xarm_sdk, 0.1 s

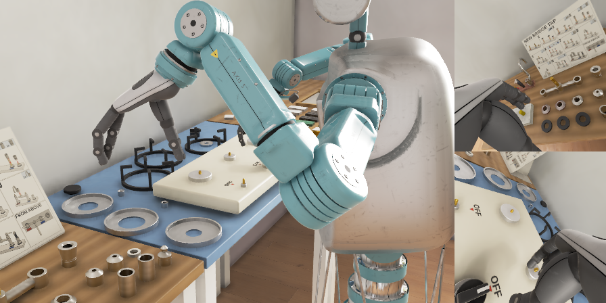R 382 -296 113, -1 0 -100, 93 38 -1, 30, tips 15 16 124, 15 78 125, 7 44 74. L 389 488 342, 0 0 -100, -97 -25 0, 96, tips 15 12 123, 21 -106 124, 4 -106 125. Base. Camera 42 1247 628, 25 -91 -33, -97 -26 -2
right.set_servo_cartesian([382.2, -296.4, 113.1, -179.5, 0.1, 112.1])
right.set_gripper_position(264)
right.move_thumb(14.9, 15.9, 124.5)
right.move_index(15.1, 77.6, 125.4)
right.move_middle(6.6, 43.7, 73.8)
left.set_servo_cartesian([388.9, 487.7, 341.6, -180.0, -0.1, -75.6])
left.set_gripper_position(850)
left.move_thumb(15.1, 12.0, 123.1)
left.move_index(21.2, -105.7, 124.2)
left.move_middle(4.1, -106.2, 125.3)
base.move(0.0, 0.0, 0.0)

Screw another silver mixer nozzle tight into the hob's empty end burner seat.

right.set_servo_cartesian([421.0, -240.5, 109.6, -179.5, 0.1, 107.5])
right.set_gripper_position(268)
right.move_thumb(15.1, 16.1, 124.4)
right.move_index(15.1, 77.7, 125.3)
right.move_middle(6.6, 43.7, 73.3)
left.set_servo_cartesian([388.9, 487.8, 341.7, -180.0, -0.1, -75.6])
base.move(0.0, -0.2, 0.0)
